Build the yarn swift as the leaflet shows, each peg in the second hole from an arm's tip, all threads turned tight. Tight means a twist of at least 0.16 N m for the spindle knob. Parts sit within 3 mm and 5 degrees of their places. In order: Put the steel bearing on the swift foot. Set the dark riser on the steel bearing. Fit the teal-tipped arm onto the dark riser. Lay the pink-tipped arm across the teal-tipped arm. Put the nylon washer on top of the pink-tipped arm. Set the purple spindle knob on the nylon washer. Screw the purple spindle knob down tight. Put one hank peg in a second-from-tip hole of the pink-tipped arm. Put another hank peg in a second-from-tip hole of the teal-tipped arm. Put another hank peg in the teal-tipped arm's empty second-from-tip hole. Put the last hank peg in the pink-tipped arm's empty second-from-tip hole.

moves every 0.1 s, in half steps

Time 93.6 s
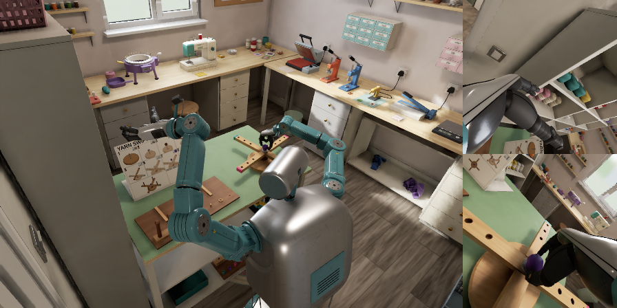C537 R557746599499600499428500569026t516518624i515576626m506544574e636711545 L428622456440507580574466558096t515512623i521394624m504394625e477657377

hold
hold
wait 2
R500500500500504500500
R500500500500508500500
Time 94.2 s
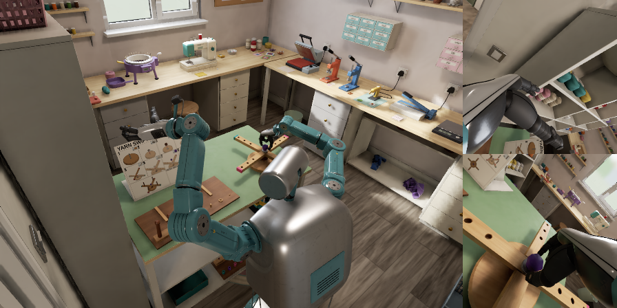C537 R558746599500600499428500570027t515518624i515576626m506544574e636711545 L428622456441507580574466558096t515512623i521394624m504394625e477657377

R500500500500514500500
R500500500500520500500
R500500500500524498500
R500500502500522498500t500503500i500497500
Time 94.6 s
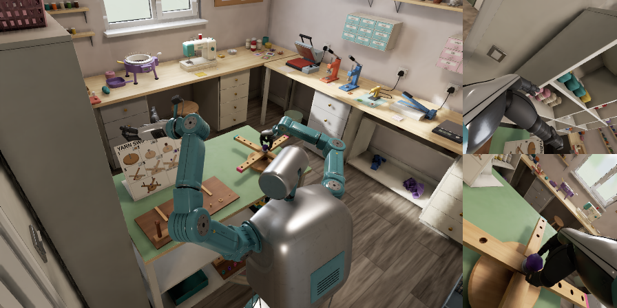C537 R558746599500600499439501579027t515518624i515576626m506544574e635711545 L428622456440507580574466558096t515512623i521394624m504394625e477657377

R498500500502516500500t500505500i500495500
R498500500502510500500i500495500
R500500500500506500500t500505500i500494500
Rt500499500i500494500
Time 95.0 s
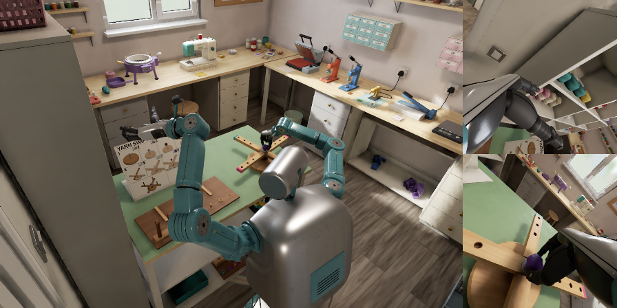C537 R558746599500600500447500585021t515521625i515571626m506544574e635710545 L428622456441507580574466558096t515512623i521394624m504394625e477657377

Rt500501500i500499500
Rt501513497i502488497m500500499
Rt502527493i503476492m500500497
Rt503535488i505468487
Rm500500497
Rt504534488i506468487m500500497
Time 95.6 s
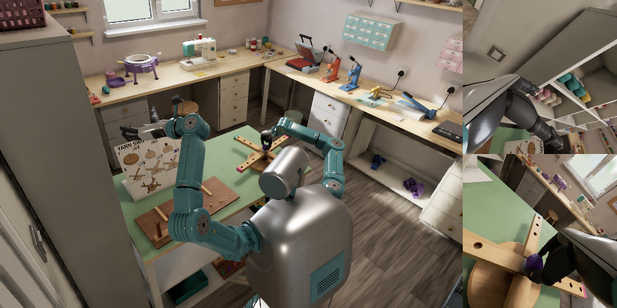C537 R558746599500600500447500585018t515523624i515568625m506544571e635710545 L428622456441507580574466558096t515512623i521394624m504394625e477657377

Rm500500497
Rm500500497
R500500500500502500500
R500500500500512500500m500500497
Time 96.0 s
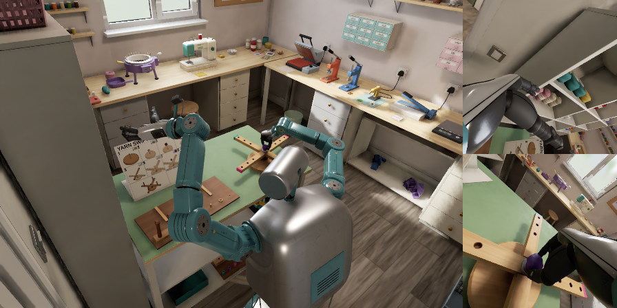C537 R558746599500600500447500585018t515523624i515568625m507544567e635710545 L428622456441507580574466558096t515512623i521394624m504394625e477657377

R500500502500522500500
R500500502500526500500m500500497
R500500500500528500500
R500500500500528500500
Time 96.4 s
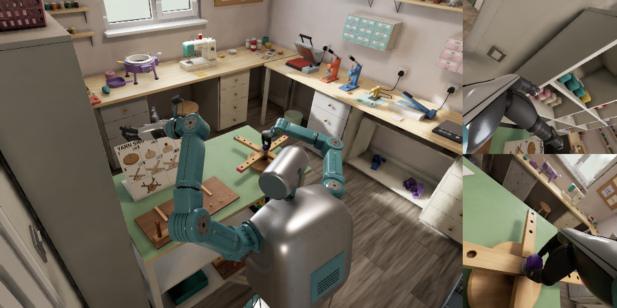C537 R558746599500600500463500593018t515523624i515568625m507544564e633710546 L428622456440507580574466558096t515512623i521394624m504394625e477657377

R500500502500526500500m500501499
R500500502500516500500
hold
hold
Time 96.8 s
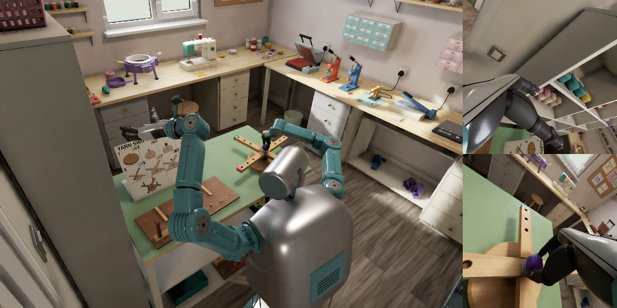C537 R558746599499600499475500597018t515523624i515568625m507545563e631709546 L428622456441507580574466558096t515512623i521394624m504394625e477657377

hold
hold
R500500502500512498500
R500500502500526498500
R500500502500532500500e482490502
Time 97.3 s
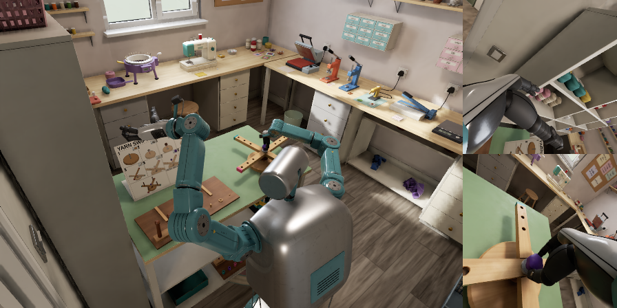C537 R558746599500600499487501599018t514523624i515568625m507545563e629709547 L428622456440507580574466558096t515512623i521394624m504394625e477657377

R500500502502532500500
R500498502502530500500
R500500502500530500500
R500500502500532500500
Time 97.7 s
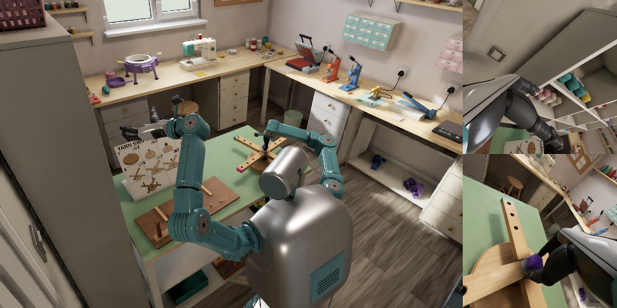C537 R558746599500600500507500600018t514523624i515568625m507545563e624708547 L428622456440507580574466558096t515512623i521394624m504394625e477657377

R500500502500532500500
R500500504500532500500
R500500504500532500500
R500500502500532498500
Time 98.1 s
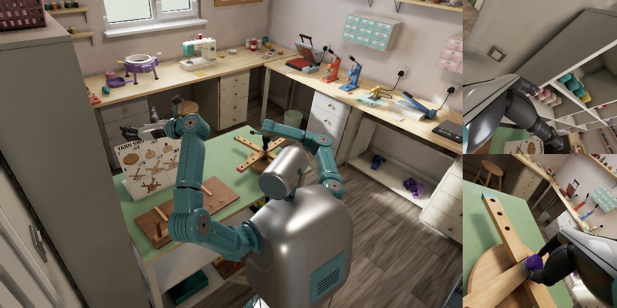C537 R558746598500600499533501595018t513523624i515567625m507545563e618707548 L428622456440507580574466558096t515512623i521394624m504394625e477657377

R500500502500532498500
R500500504500532500500e468492499
R500498504500530500500
R500500502502530500500
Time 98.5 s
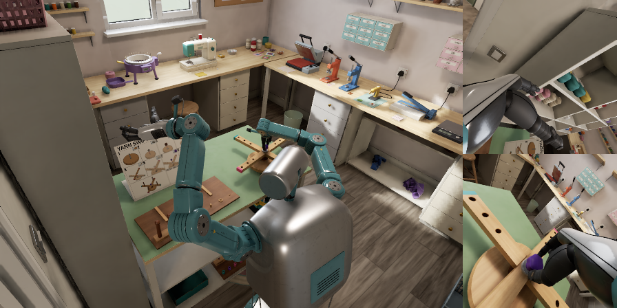C537 R558746598500600499553501585018t513523624i515567625m507545563e612706548 L428622456440507580574466558096t515512623i521394624m504394625e477657377

R500500504502532500500t507535487
R500500504500532500500
R500500504500530500500e468490495
R500498504500518500500
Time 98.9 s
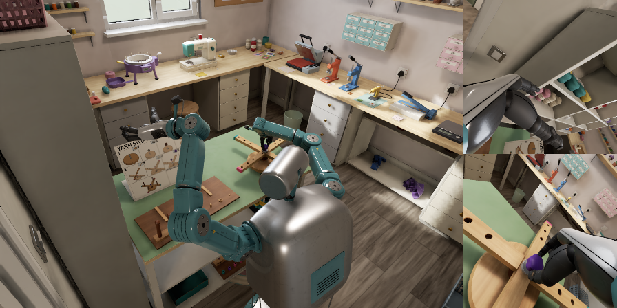C537 R558746598500600500570501571019t512523624i515567625m507545563e605706547 L428622456440507580574466558096t515512623i521394624m504394625e477656377

hold
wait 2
Rt509535487
hold
hold
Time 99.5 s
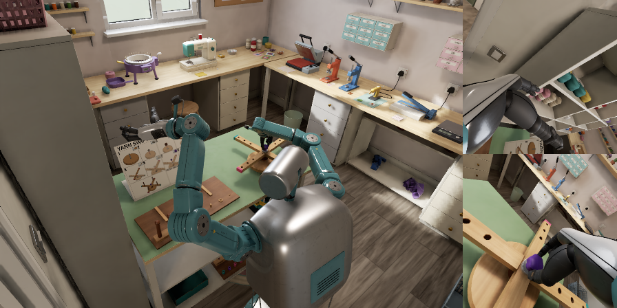C537 R558746598500600499571501571019t513522624i515567625m507545563e605705547 L428622456441507580574466558096t515512623i521394624m504394625e477656377

R500500502
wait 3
Rt504522494i503481494
Rt501504499i501497499
Rt500499500i500501500
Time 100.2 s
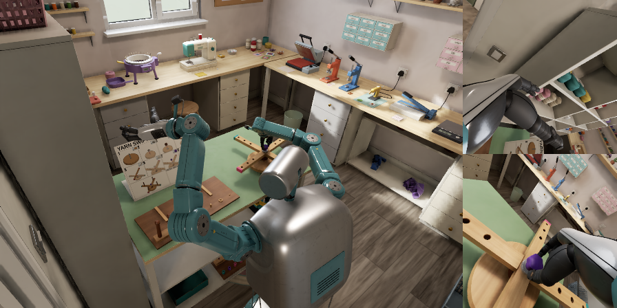C537 R558746598500600500571501571020t514522624i515568625m507545563e605705547 L428622456441507580574466558096t515512623i521394624m504394625e477656377

Rt500499500i500501500
Rt501499500i500502500
Rt501499500i500502500
Rt501497500i500505500m500499503
Rt502498500m500499507
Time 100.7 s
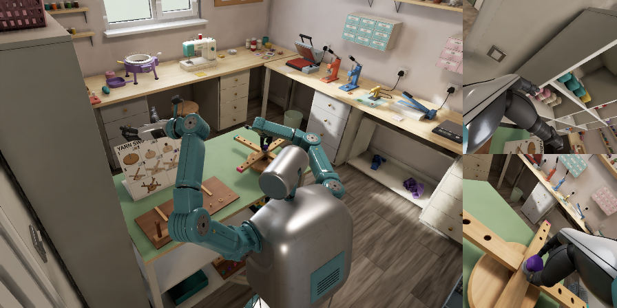C537 R558746599500600500571500571025t514518624i515572625m507544564e605705547 L428622456441507580574466558096t515512623i521394624m504394625e477656377

Rt502500500m500498507
Rt501501500m500500506
Rt500502500i501500500m500500504
Rm500501503
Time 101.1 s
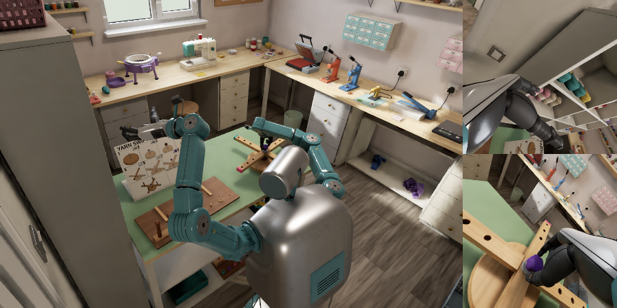C537 R558746599500600500571501571026t515518624i515575625m507543572e605705547 L428622456441507580574466558096t515512623i521394624m504394625e477656377

hold
hold
R500500500500498500500t500499500i500502500m500500501
R500500502500494500500t500498500
R502500502500486500500
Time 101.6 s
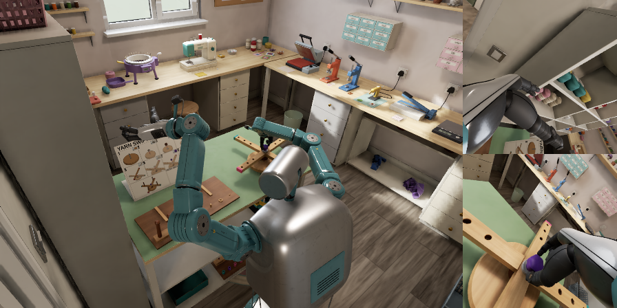C537 R558746599500600500569501572027t515518624i515576625m507544574e605705547 L428622456441507580574466558096t515512623i521394624m504394625e477656377

R500500502500480500500t500499500
R500498500500474500500
R500498500500468500500
R500500500500466500500
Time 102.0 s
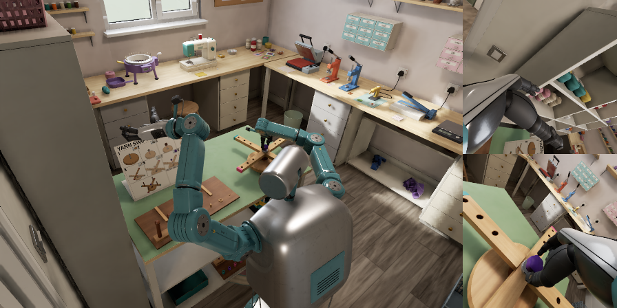C537 R558746599500600500554500584028t515517624i515576625m507544574e611705548 L427622456441507580574466558096t515512623i521394624m504394625e477656377

R500500500500464500500
R500500500500464500500
R500500500500466500500
R500500500500466502500
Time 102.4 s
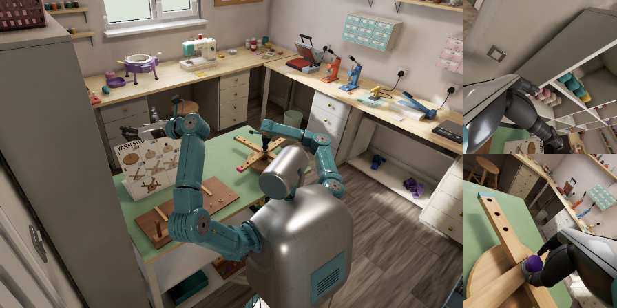C537 R558746599501600500530500595028t515517624i515576625m507544574e618706548 L428622456441507580574466558096t515512623i521394624m504394625e477656377

R500500500500464502500e534498497
R500500500500464500500
R500500500500466500500
R500502500500466500500
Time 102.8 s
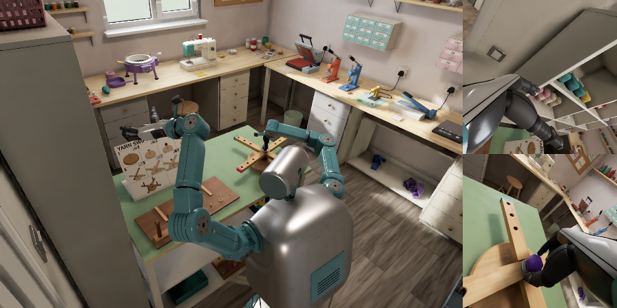C537 R558746599500600500504500600028t515517624i515576625m507544574e625707547 L428622456441507580574466558096t515512623i521394624m504394625e477656377

R500500502500466502500
R500500500500466502500
R502500500500466500500
R500500500500464500500
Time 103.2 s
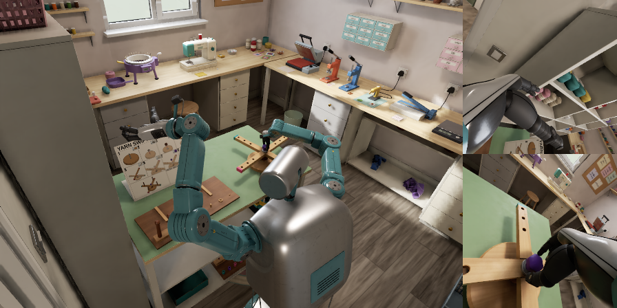C537 R558746599500600500481500598028t515517624i515576625m507544574e630708546 L428622456441507580574466558096t515512623i521394624m504394625e477656377

R500500500498466500500
R500500500498472500500
R500500500500478500500
R500500500500484502500
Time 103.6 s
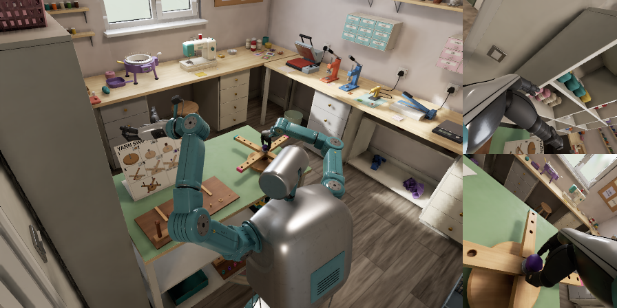C537 R558746599500600500457500590028t515517624i515576625m507544574e633709545 L428622456441507580574466558096t515512623i521394624m504394625e477656377

R500500500500490502500
R500500502500494500500
hold
hold
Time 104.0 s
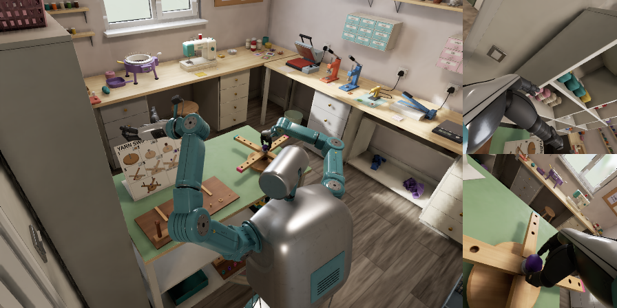C537 R558746599500600500452500588028t515517624i515576625m507544574e634710545 L428622456441507580574466558096t515512623i521394624m504394625e477656377

hold
R492500477e504494498
R489500463e508490497
R519500488500498500500
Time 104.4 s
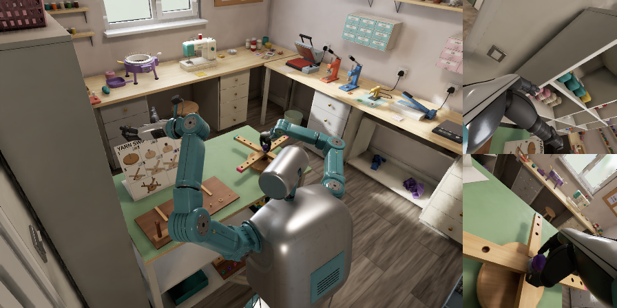C537 R556746595500600500452500588030t515517624i515579625m507544574e635709545 L427622456440507580574466558096t515512623i521394624m504394625e477656377

R550500524500494500500i500498500
R532502549498492500500i499495500
R488502551500490500500i499494500
R449500516500490500500i500499500
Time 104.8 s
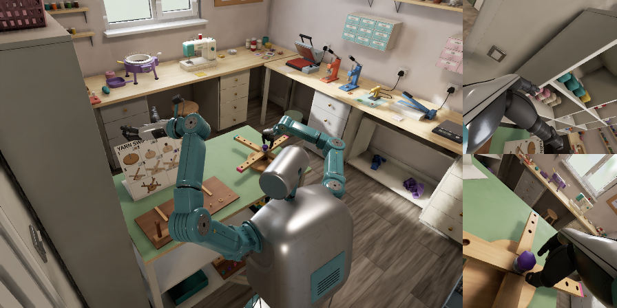C537 R559747603500600499447500585028t514516624i515576626m507544574e635710545 L428622456441507580574466558096t515512623i521394624m504394625e477656377

R440500473500492500500
R470498447502490500500t505503500
R510498449502490500500t509508500
R549500488500492500500e551500484
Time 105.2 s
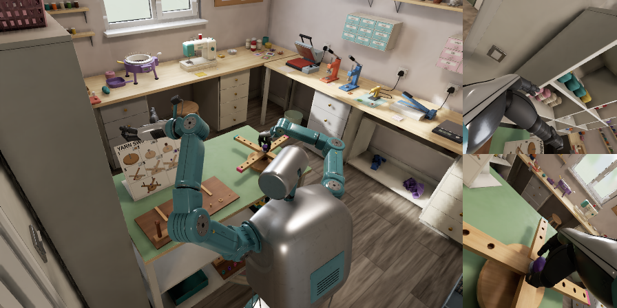C537 R556746594500600500441500580028t516517624i515577626m507544574e635710545 L427622456440507580574466558096t515512623i521394624m504394625e477656377

R560500531498492502500t500501500e537500487
R530502555498492500500e496500502
R482502549500492500500i500495499
R447502508500492498500i500499500
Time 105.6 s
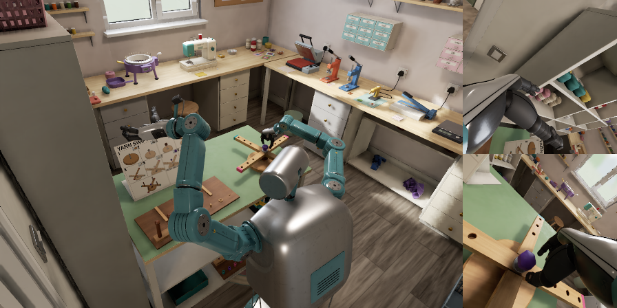C537 R558747603500600499436501576028t514517624i515576625m507544574e635710545 L428622456441507580574466558096t515512623i521394624m504394625e477657377

R443500465500490500500
R479498444502490502500
R516498449502492502500t510507501
R551500494500492500500t504504500
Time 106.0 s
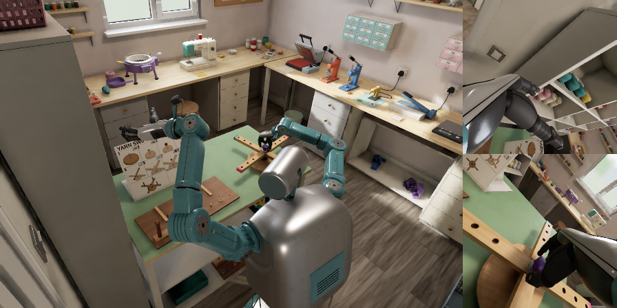C537 R557746594500600500430500572028t515517625i515577626m507544574e637710545 L427622456440507580574466558096t515512623i521394624m504394625e477657377

R555500537498492500500t501501500
R521502556
R476502544500498500500i499495499e455492514
R448500502i500499500
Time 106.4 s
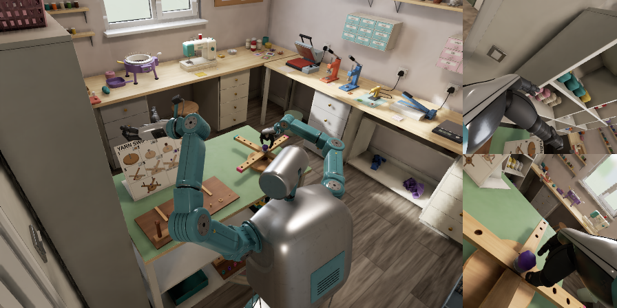C537 R558747603500600500428500569028t515517624i515576625m507544574e634711545 L428622456440507580574466558096t515512623i521394624m504394625e477657377

R449498466t499500500
R485498467t504503500
R517498487t508507500
R526500500t506507500
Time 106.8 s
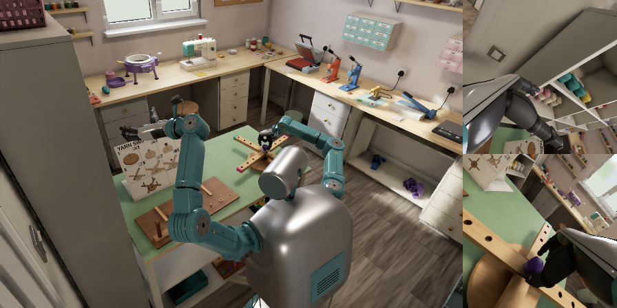C537 R556746599500600500428500569029t514516624i515576626m507544574e635710545 L427622456440507580574466558096t515512623i521394624m504394625e477657377

Rt502503500
Rt499500500
hold
hold
hold
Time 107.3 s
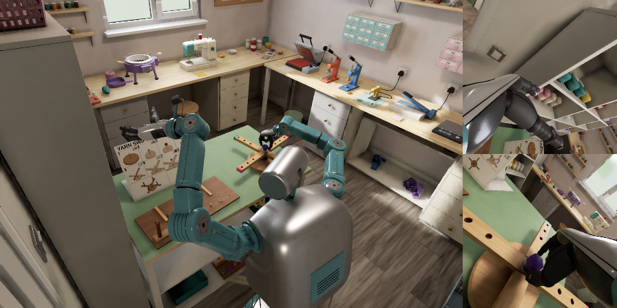C537 R558746599500600500428500569027t515518624i515576626m507544574e636710545 L428622456441507580574466558096t515512623i521394624m504394625e477657377

R500500502500498500500
R500500502500496500500t500502500i500497500
R500500500500494500500t500505500i500494500
R500500500
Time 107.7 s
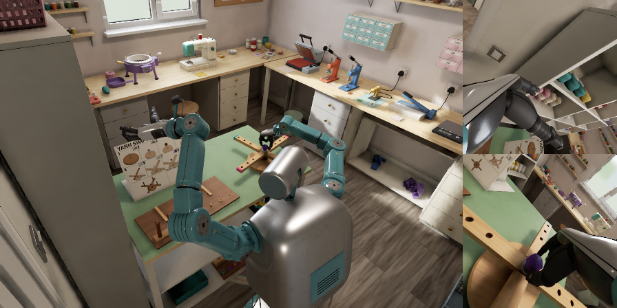C537 R557746599500600500426500567024t515519624i515574626m507544574e636711545 L428622456441507580574466558096t515512623i521394624m504394625e477657377

R500500502500498500500t500504500i500494500
Rt500499500i500494500
Rt500500499i500499500
Rt501513498i502488497m500500499
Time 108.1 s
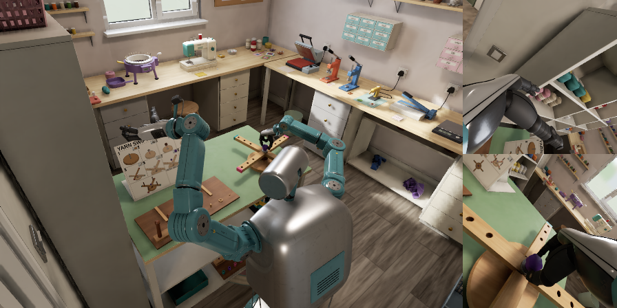C537 R557746599500600500425500567022t515520624i515569626m507544574e636711545 L428622456441507580574466558096t515512623i521394624m504394625e477657377

Rt502527493i503477492m500500497
Rt503535489i505468487
Rm500500497
R500500500t504534488i506468487m500500497
Rm500500497
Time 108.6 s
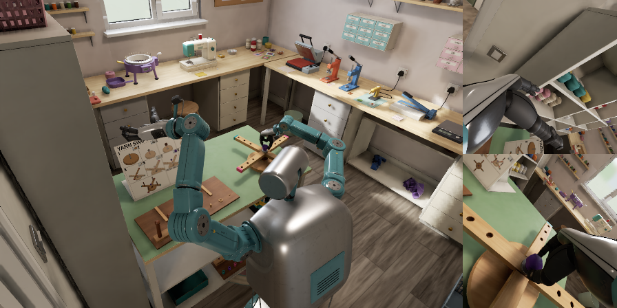C537 R557746599500600500425500566018t515523624i515568625m507544570e636711545 L428622456441507580574466558096t515512623i521394624m504394625e477657377

Rm500500497
R500500500500502500500
R500500500500512500500m500500497
R500500500500524500500
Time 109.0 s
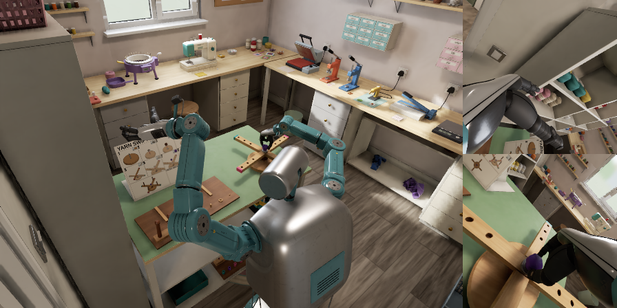C537 R557746599500600500428500569018t514523624i515568625m507544567e636711545 L428622456441507580574466558096t515512623i521394624m504394625e477657377

R500500500500532500500m500500497
R500500500500532500500
R500500502500532500500
R500500502500532500500t508534488m500501498e488488503
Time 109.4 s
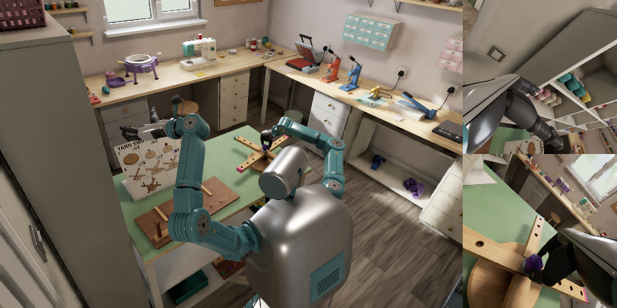C537 R557746599500600500445500584017t511523624i515567625m507544564e635710545 L428622456440507580574466558096t515512623i521394624m504394625e477657377

R500500502500532500500
R502500502500532500500
R502500502500532498500t511534488
R502500502500532498500
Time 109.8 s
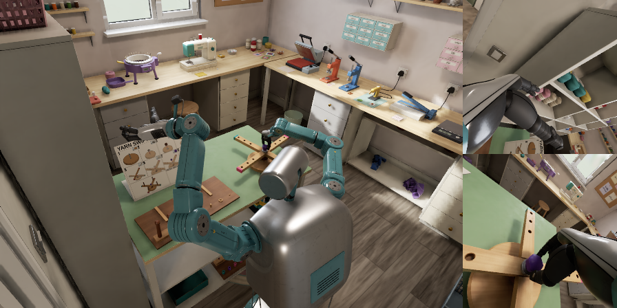C537 R558746599500600499466501594018t509523624i516567625m507545562e632708546 L428622456440507580574466558096t515512623i521394624m504394625e477657377

R500500500502520500500t513534488
hold
hold
Rt515534488i505470488
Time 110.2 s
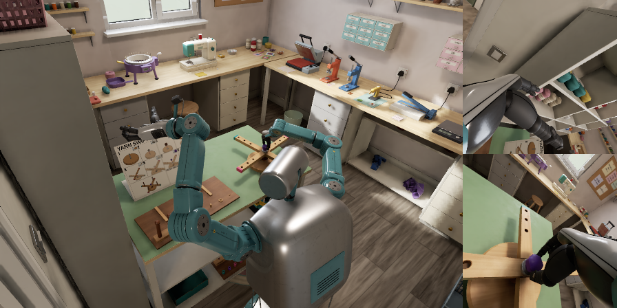C537 R558746599499600500474500597018t509523624i516567625m507545562e631708546 L428622456441507580574466558096t515512623i521394624m504394625e477657377

hold
hold
hold
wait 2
Rt515535487i506471488
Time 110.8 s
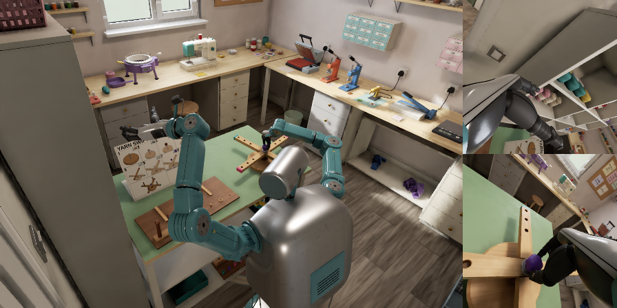C537 R558746599500600500474500596018t510523624i515567625m507545562e631708546 L428622456441507580574466558096t515512623i521394624m504394625e477657377

hold
hold
hold
Rt507518496i502485496
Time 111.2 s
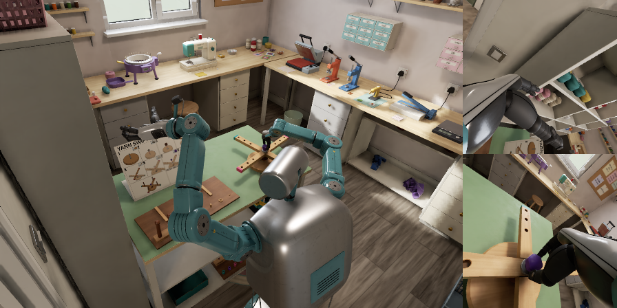C537 R558746599500600500474500596018t512523624i515567625m507545562e631708546 L428622456441507580574466558096t515512623i521394624m504394625e477657377

Rt499500500i500499500
Rt500499500i500501500
Rt501499500i500501500
Rt501499500i500502500
Rt501498500i500502500
Rt503496500i500506500m500499504
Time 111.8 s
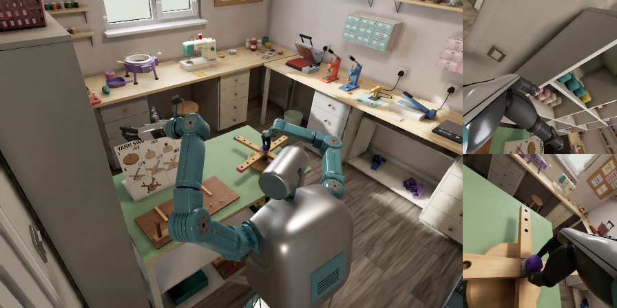C537 R558746599500600500474500597023t510519624i515570625m507545562e631708546 L428622456440507580574466558096t515512623i521394624m504394625e477657377

Rt504498500i500504500m500499506
Rt503500500m499500507
Rt502502500m499500506
Rm500500506
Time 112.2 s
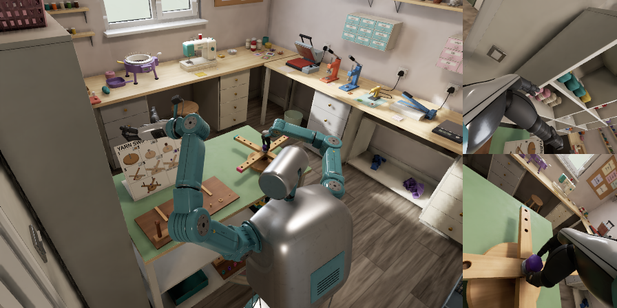C537 R558746599500600500474500597026t514518624i515574625m506544570e631708546 L428622456441507580574466558096t515512623i521394624m504394625e477657377

Rm500500502
Rm500500502
hold
Rm500500502
R500496500t501497500i501504500
R500488500
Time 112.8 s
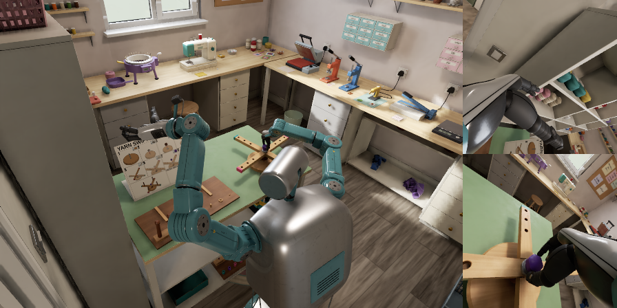C537 R558746599500600500474500597026t515518624i515575625m506544574e631708546 L428622456441507580574466558096t515512623i521394624m504394625e477657377

R500472500i500503500
R500454502
R500434502t500499500
R500420500498500500500e484462497
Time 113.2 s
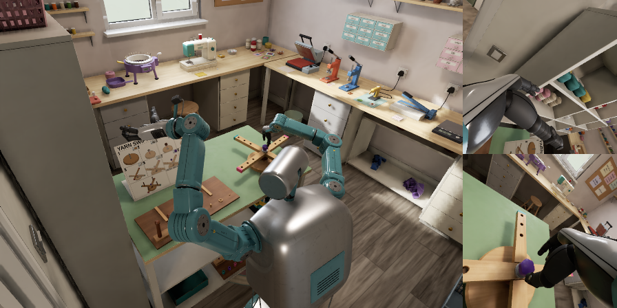C537 R558737599500600500474500597030t515516624i515578625m506544574e630704546 L428622456440507580574466558096t515512623i521394624m504394625e477657377

R500418500e484460495
R500428500e484466495
R500448500
R500464500
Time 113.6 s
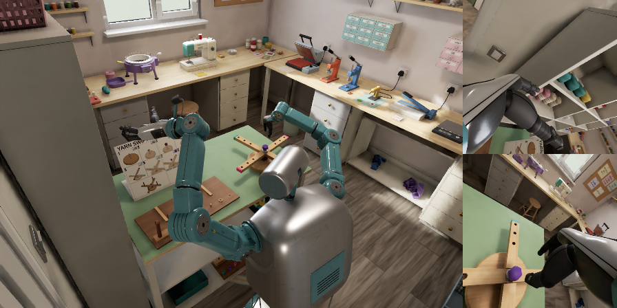C537 R558721599500600499474500597031t515515624i515578625m506544574e626697545 L428622456440507580574466558096t515512623i521394624m504394625e477656377

R500482500
hold
hold
R500500500
hold
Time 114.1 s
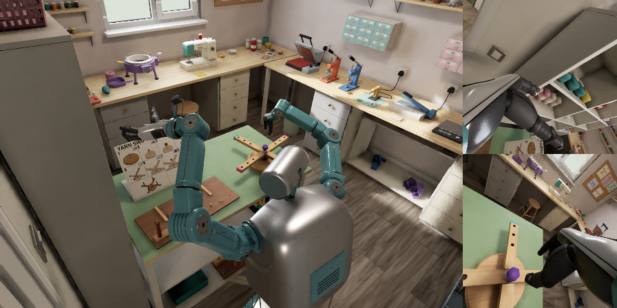C537 R558719599500600499475500597031t515515624i515578625m506544574e626696545 L428622456441507580574466558096t515512623i521394624m504394625e477656377

R500496500 L500498500
R500488498e496500500 L502490498e512488495
R500478498502500500500e494498499 L504478496e523472492
R502468498e492488497 L504468494e525460490
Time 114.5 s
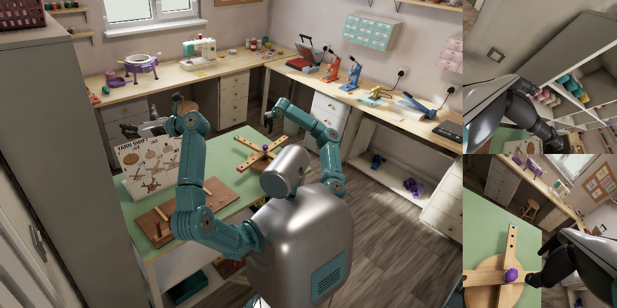C537 R558715599500600500474500597031t515515624i515578625m506544574e625696545 L428619455441507580574466558096t515512623i521394624m504394625e479653376

R502460498e491478493 L502460496e523452490
R502454498e489470491 L500454498502500500500e523446492
R500448500e485466491 L502448498e524444496
R500450500e485466491 L502450498e522446498
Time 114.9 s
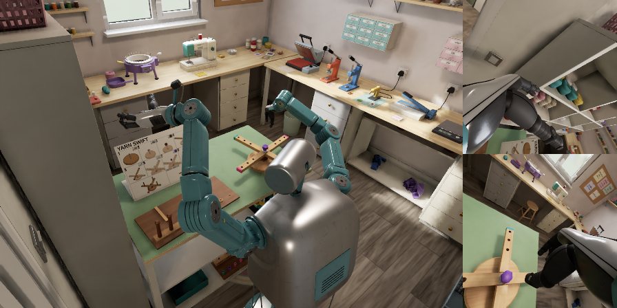C537 R558706599499600500474500597031t515515624i515578625m506544574e622689543 L428610455440506580574466558096t515512623i521394624m504394625e485642375

R500454500e487464491 L500452500e518448498
R500456500e491462489 L500458500e514450497
R500458500e491462489 L500458500e512452497
R500462500e493464489 L500460500e510454497
